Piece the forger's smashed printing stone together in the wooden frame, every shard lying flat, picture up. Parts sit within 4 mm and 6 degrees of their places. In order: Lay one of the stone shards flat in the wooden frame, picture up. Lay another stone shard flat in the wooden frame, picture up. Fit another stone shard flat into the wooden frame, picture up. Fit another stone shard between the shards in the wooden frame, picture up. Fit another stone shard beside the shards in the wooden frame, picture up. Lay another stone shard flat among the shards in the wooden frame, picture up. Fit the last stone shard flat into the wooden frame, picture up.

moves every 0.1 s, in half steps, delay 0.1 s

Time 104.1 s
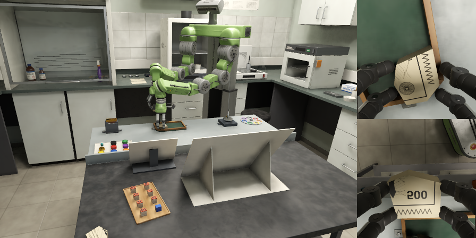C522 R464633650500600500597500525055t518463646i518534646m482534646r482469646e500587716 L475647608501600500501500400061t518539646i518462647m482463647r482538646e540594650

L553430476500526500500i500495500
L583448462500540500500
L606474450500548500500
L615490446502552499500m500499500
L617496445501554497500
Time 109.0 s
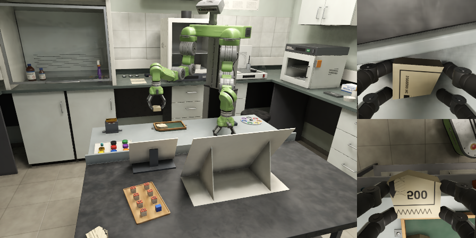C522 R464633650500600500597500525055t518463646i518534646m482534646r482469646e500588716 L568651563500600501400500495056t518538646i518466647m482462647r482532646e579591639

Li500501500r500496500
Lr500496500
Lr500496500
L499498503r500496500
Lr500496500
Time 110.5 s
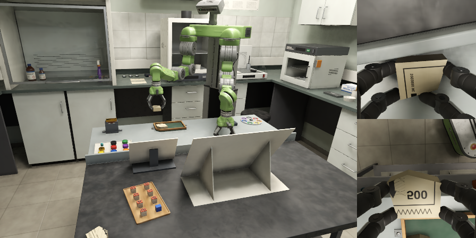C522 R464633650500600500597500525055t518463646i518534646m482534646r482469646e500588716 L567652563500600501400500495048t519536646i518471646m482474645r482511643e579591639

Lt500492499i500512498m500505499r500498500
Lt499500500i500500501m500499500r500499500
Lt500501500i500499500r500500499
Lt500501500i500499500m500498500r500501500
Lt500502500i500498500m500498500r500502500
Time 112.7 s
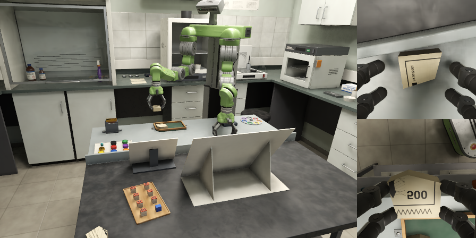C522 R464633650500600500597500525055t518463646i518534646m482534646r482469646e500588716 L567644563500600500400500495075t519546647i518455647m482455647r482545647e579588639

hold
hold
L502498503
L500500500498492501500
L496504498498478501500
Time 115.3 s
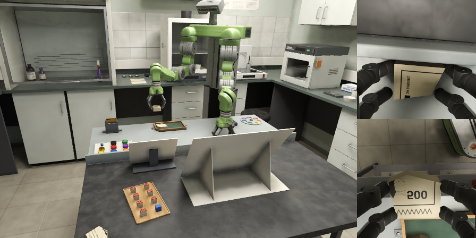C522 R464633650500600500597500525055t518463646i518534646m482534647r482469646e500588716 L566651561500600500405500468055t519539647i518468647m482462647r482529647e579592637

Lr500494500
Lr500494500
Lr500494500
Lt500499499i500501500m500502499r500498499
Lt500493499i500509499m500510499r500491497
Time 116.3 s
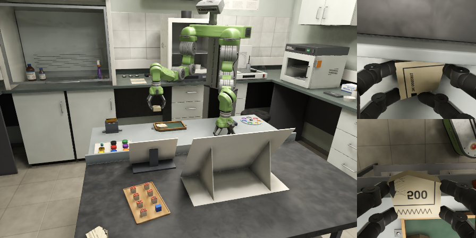C522 R464633650500600500597500525055t518463646i518534646m482534647r482469646e500588716 L566651561500600500405500468048t519535646i518471646m482475645r482509643e579592637

hold
Lt499484496
hold
L494494506
L485488514
L478484518
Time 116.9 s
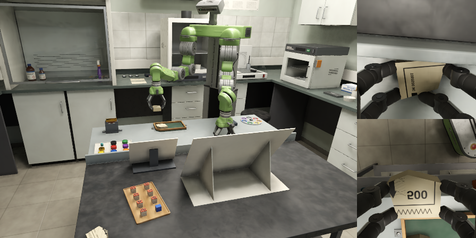C522 R464633650500600500597500525055t518463646i518534646m482534647r482469646e500588716 L565651561500600500405500468048t518535646i518471646m482475645r482510644e578592638

L478484521
L480484520
L478484518m500510497r500498500
L485488514
L494494509
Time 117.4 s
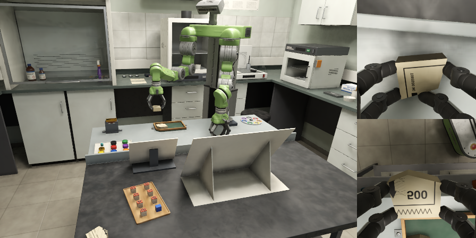C522 R464633650500600500597500525055t518463646i518534646m482534647r482469646e500588716 L559647566500600500405500468048t518536646i518472646m482475645r482510644e577592641

hold
hold
hold
L499474506
L491450513498494501500
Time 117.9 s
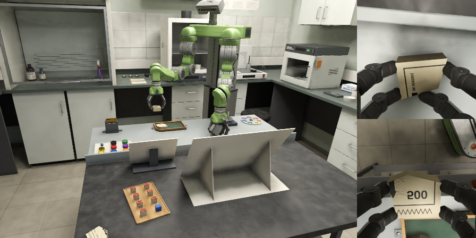C522 R464633649500600500597500525055t518463646i518534646m482534647r482469646e500588716 L558645566500600500405500468048t518536646i518472646m482475645r482510644e577591641

L472440534498480501500
L451444557500466500500
L435460574502456499500
L426482585502448499500
Re499498498 L422494590500444500500e486528545
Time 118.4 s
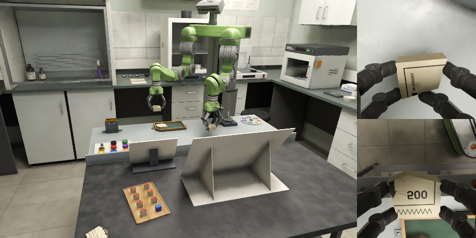C522 R464633650500600500597500525055t518463646i518534646m482534647r482469646e500588716 L545634581500600499421499439048t518536646i518472646m482475645r482510644e574590651

L420498591501444502500
L420498591501444502500
L421498588503444501500
L422500590503446501500
L422500590500446500500e487506527
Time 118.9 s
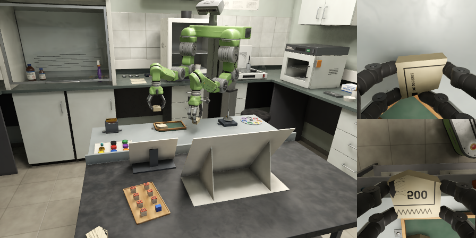C522 R464633650500600500597500525055t518463646i518534646m482534647r482469646e500587716 L523634605500600499461499408048t518536646i518472646m482475645r482510644e571596662

L422502590500444500500e484498524
L422504590501446502500e480502520
L431514582501450502500e479506516
L439524569501456502500
L461532546501472502500
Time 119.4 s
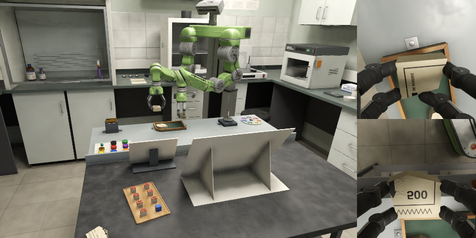C522 R464633650500600500597500525055t518463646i518534646m482534647r482469646e500587716 L503637627500600498509498400048t518536646i518472646m482475645r482510644e566598667

L482532523501486502500
L494520509
hold
hold
hold
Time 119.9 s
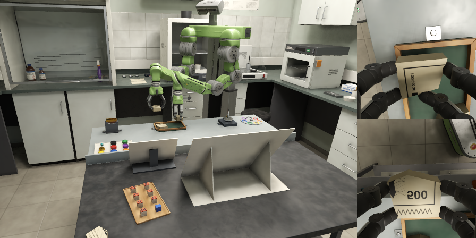C522 R464633650500600500597500525055t518463646i518534646m482534647r482469646e500587716 L500642630500600499515499401048t518536646i518472646m482475645r482510644e565602667

hold
hold
L503500501
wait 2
Lt500483496i500521493
hold
L501500502
L501512502
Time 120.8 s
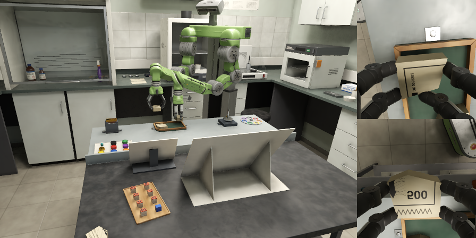C522 R464633650500600500597500525055t518463646i518534646m482534647r482469646e500587716 L501642629500600499515499401048t519536646i518472646m482476645r482510644e565602667

L500526500
L501530502
Rm500480495r500520495 L501524502
L503516505
L503510505
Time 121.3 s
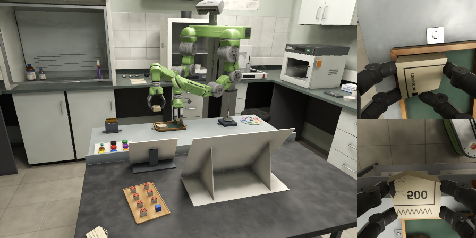C522 R464633650500600500597500525055t518463646i518534646m482534647r482469646e500587716 L500649629500600499515499401048t519536646i518472646m482476645r482510644e566606668

L503504505
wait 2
Lt500487497i500516495m500507498
Lt500495499i500506499m500502499r500499500
Lt500501500i500499500m500499500r500501500
Lt500501500i500499500m500499500
Lt500502500i500498500m500498500r500502500
Lt500502500i500498500m500498500r500503500
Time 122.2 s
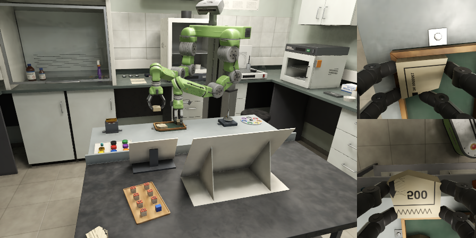C522 R464633650500600500597500525055t518463646i518534646m482534647r482469646e500587716 L501650630500600499515499401052t519538646i518470646m482474645r482511644e566606668

Lt500505500i500494500m500492500r500509501
Lt500510500i500486500m500485501r500525501
Lt500514500i500478500m500481501r500540500
Lt500516500i500480500m500479501r500536501
Lt499517500i500483500m500480500r500526500
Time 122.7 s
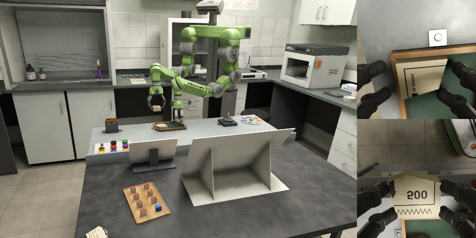C522 R464633650500600500597500525055t518463646i518534646m482534647r482469646e500587716 L501650630500600499515499401088t519554647i518450646m482454647r482547646e566606668

Lt499510500r500512500
Lt500503500r500505500
Lt500498500
Lt500496500
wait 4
L501498502
L501494502
L501474502
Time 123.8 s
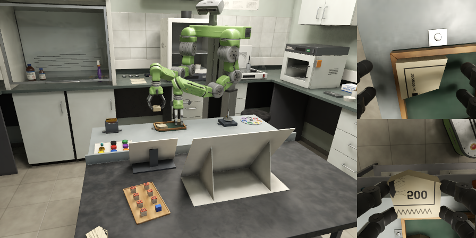C522 R464633650500600500597500525055t518463646i518534646m482534647r482469646e500587716 L501650630500600499515499401103t518560647i518441646m482441646r482560646e566606668

R504498500 L506452498500498500500
R519498488 L527436483500490500500
R537500472 L551430465502482499500
R558502454 L576450445502472499500e527458495
R573502440 L594476431500466500500e533474496
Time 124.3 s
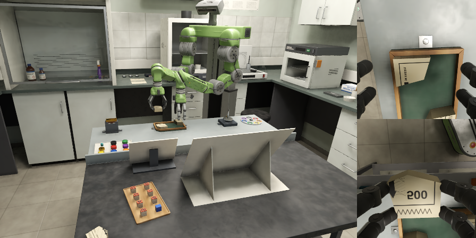C522 R469634645500600500597500525055t518463646i518534646m482534647r482469646e502587712 L508636624499600499524499403103t518560647i518440646m482441646r482560646e570597667

R583504433 L602492426499462498500e533492496
R588506430 L605500427499462498500e527496495
R587504428 L605500427499462498500e522494491
R586506429 L604500425499462498500
R578512436 L604500425501460497500
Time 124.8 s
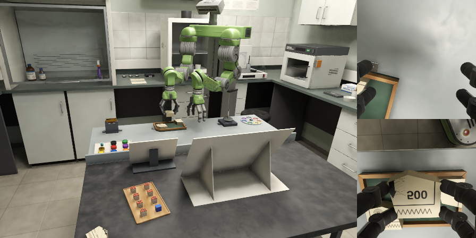C522 R492636626499600501597500525055t518463646i518534646m482534647r482469646e509586698 L536634604499600499556500417103t518560647i518440646m482441646r482560646e577595665

R567516446 L602498426499460498500
R549524465 L603498428499462498500
R527526483 L603500428499462498500
R510516496 L603498428499462498500
R500502500499500498500 L603498428499462498500
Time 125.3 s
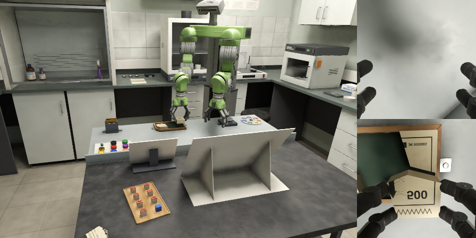C522 R505642615499600501597500526055t518463646i518534646m482534647r482469646e513587691 L564634583500600500582501443103t518560647i518440646m482441646r482560646e581595654

L602498426499460498500
L604498425498460497500e529486434
Re499494498 L604498425498462497500e532486430
L605498427497462499500
L605500427497462499500
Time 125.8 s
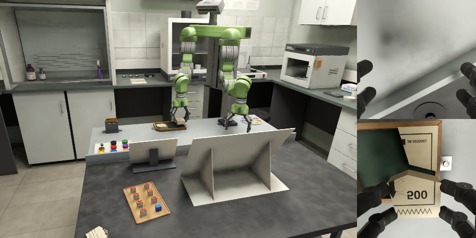C522 R505642614500600500597500526055t518463646i518534646m482534647r482469646e513586691 L592635563500600501597500476103t518560647i518440646m482441646r482560646e589591635

L602500426497462499500
L595512433496464498500
L584526442496468498500
L555536463497480499500
L526536481497490499500
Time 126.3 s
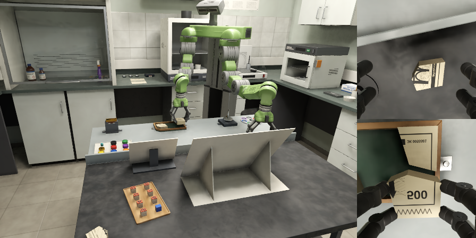C522 R505642614500600500597500526055t518463646i518534646m482534647r482469646e513586691 L617639544500600501600500508103t518560647i518440646m482441646r482560646e600588618

L508524495
hold
hold
hold
hold
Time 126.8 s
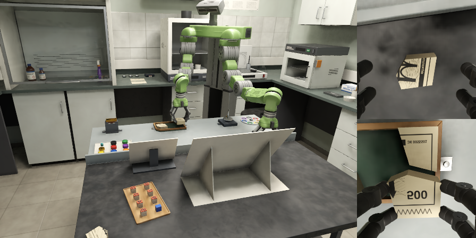C522 R505642615500600500597500525055t518463646i518534646m482534647r482469646e513586691 L619644543500600500599500510103t518560647i518440646m482441646r482560646e600589618

hold
hold
L499496506
hold
hold
hold
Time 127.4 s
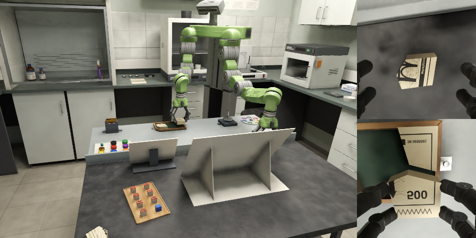C522 R505642615500600500597500526055t518463646i518534646m482534647r482469646e513586691 L619643543500600500599500510103t518560647i518440646m482441646r482560646e600589618

R500498504 Lt500498500i500504500m500504500r500496500
R502502506 L501502502t500495500i500506500m500506500r500494500
R500504507 L501504502i500506500r500494500
R499506506 L500506504i500506500m500506500r500494500
R498508504 L500506504t500498500i500506500m500506500r500494500
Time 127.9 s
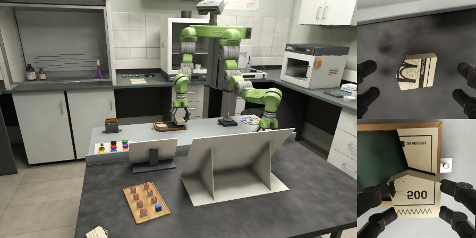C522 R505643615500600500597500526055t518463646i518534646m482534647r482469646e513587692 L619645543500600500599500510092t518555647i518447646m482447646r482553646e600590618

R498508504 L500508504t500498500i500506500m500506500r500494500
R498508504 L499508503t500497500i500506500m500506500r500494500
R498506504 L499508503t500496500i500506500m500506500r500494500
R496506505 L500506504t500496500i500506500m500506500r500494500
R498508504 L500506504t500495500i500506500m500505500r500494500
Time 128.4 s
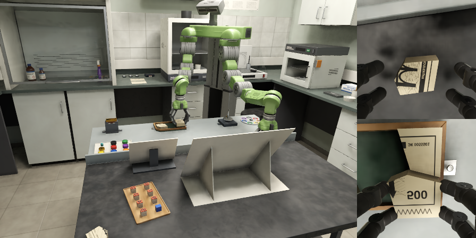C522 R504646615500600500597500526055t518463646i518534646m482534647r482469646e512588692 L619648543500600500599500510078t518550647i518456646m482456646r482544646e600591618

R499510503 L500508504t500495500i500505500m500505500r500495500
R502508503 L499508503t500495500i500505500m500505500r500495500
R502506503499500498500 L499508503t500496500i500505500m500505500r500495500
R505506504 L499506503t500496500i500505500m500505500r500495500
R505504504 L500506504t500495500i500505500m500505500r500495500
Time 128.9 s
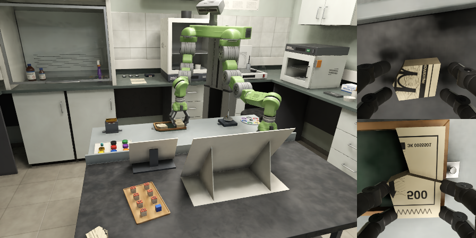C522 R504649615501600500597499525055t518463646i518534646m482534647r482469646e512590692 L619650543500600500599500510064t518543647i518463646m482463646r482537646e600592618

R505502504 Lt500495500i500505500m500505500r500495500
R502498503 Lt500495500i500505500m500505500r500495500
Lt500495500i500505500m500505500r500495500
Lt500495500i500504500m500500501r500495500
Lt500495500i500504500m500499500r500501500
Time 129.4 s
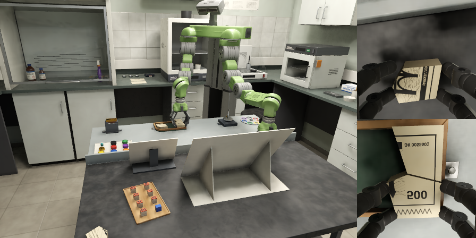C522 R505650615501600500597499525055t518463646i518534646m482534647r482469646e513590692 L619651543500600500599500510049t518535647i518470646m482467647r482532646e600592618

Lt500495500i500504500r500501500
Lt500498500i500504500
Lt500501500i500504500
Lt500501500i500504500
Lt500499500i500499500
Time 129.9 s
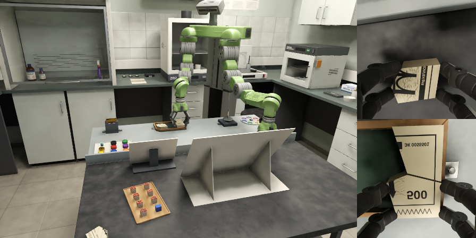C522 R505650615501600500597499525055t518463646i518534646m482534647r482469646e513590692 L619651543500600500599500510043t518534647i518475646m482466647r482533646e600592618

Lt500492499i500506499m500508499r500492499
Lt500487497i500514496m500516497r500484497
Lt500485496i500520493m500521495r500479494
hold
Lr500482495
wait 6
Rt500507499i500489498m500490498r500510498 L500472504
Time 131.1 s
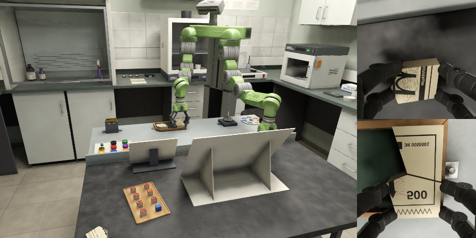C522 R505650615501600500597499525055t518463646i518534646m482534647r482469646e513590692 L619651543500600500599500510038t518531646i518476646m482468646r482529646e600592619

Rt500501500i500499500m500499500r500501500 L499444506
Rt500499500i500501500m500501500r500499500 L485418510
Rt500499500i500502500m500502500r500499500 L464408522
Rt500498500i500502500m500502500r500499500 L434422537
R500492504t500498500i500503500m500503500r500498500 L407450552
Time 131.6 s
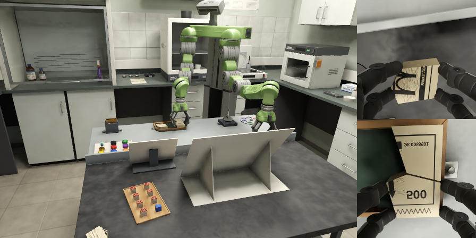C522 R505650615501600500597499525060t518460646i518536647m482536647r482466647e513590692 L611632547500600499599500510038t518531646i518476646m482468646r482529646e597588622

R500474504t500492500i500509500m500509500r500487500 L393474558
R498452504t500494500e501490494 L388490559e451504550
R490424506500502500500t500497500r500491500e497496492 L386498560e453496553
R474410514500506500500t500501500r500497500e496498493 L385500561e457496551
R441430530500516500500e490500495 L386500563e460496549
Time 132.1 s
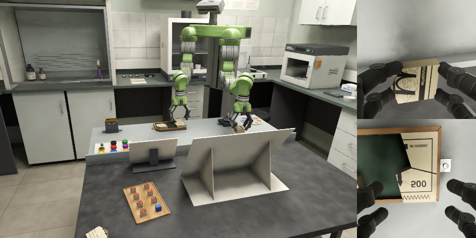C522 R502635616501600500597500523074t518454646i518544647m482544647r482455647e511589692 L581629562501600499599500510038t518531646i518476646m482468646r482529646e584589637

R409460548502528499500i500501500e481502503 L388498562e464500544
R394484565502532499500 L386498563
R393496574500532500500 L385500561
R398500578500534500500 L388498562
R402498581501534502500 L389498561
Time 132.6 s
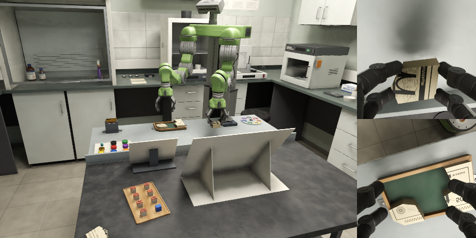C522 R476630633501600499600499495074t518455647i518545647m482545647r482455647e500592702 L550629578501600500599499510038t518531646i518476646m482468646r482529646e574591648

R404498584501532502500 L389498561
R406500588503532501500 L389498561
R411500592503534501500 L388498559
R416500596500534500500 L388498559
R422500601500534500500 L389498561
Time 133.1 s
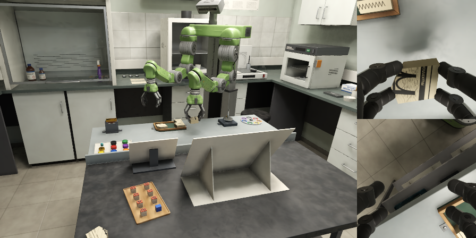C522 R451630657501600499593499464074t518455647i518545647m482545647r482455647e493594716 L519630594501600500599499510038t518531646i518476646m482468646r482529646e564593651

R430498606503534501500 L389496561
R437498611503534501500 L391496559
R444500613501532502500 L393498558
R448500616501532502500 L398502555
R451500616503534501500 L406508550
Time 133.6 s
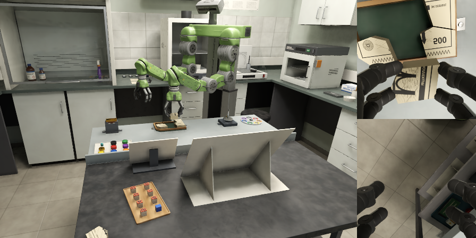C522 R433629687500600499577499437074t518455647i518545647m482545647r482455647e491595731 L489630609501600500599499511038t518531646i518476646m482468646r482529646e548594652

R454500619503534501500 L433516536
R457500619503532501500 L461520520
R462498619502532499500 L485514510
R464498620502534499500e504458540 Le505462504
R470498621501534502500e506456539 Le508458502
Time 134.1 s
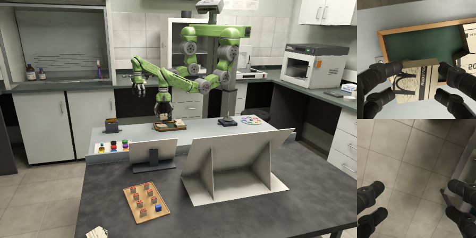C522 R421630719501600499554499416074t518455647i518545647m482545647r482455647e490592743 L478634615500600500599500510038t518531646i518476646m482468646r482529646e541596653

R477498621502534503500 Le507456503
R493498623503536501500 Le507456503
R513500617503536501500e516512533
R546502599501534502500e540522527 Le507454503
R569506575501530502500e558526518 Le508454502
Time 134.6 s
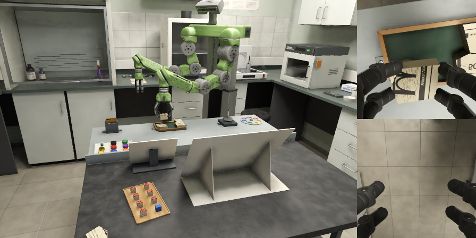C522 R422630751500600499523499403074t518455647i518545647m482545647r482455647e496592752 L478634615500600500599500510038t518531646i518476646m482468646r482529646e542597653

R562516546502520499500e550526508
R540524522502510499500
R517518508502504499500
Le508450505
R502502499 Le509450504
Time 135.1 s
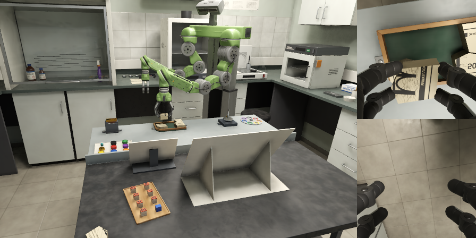C522 R431634758499600500513500401074t518455647i518545647m482545647r482455647e504597753 L479634615500600500599500510038t518531646i518476646m482468646r482529646e541597653

hold
Le509450504
Le509450504
L503498498
R504498500 L505500497
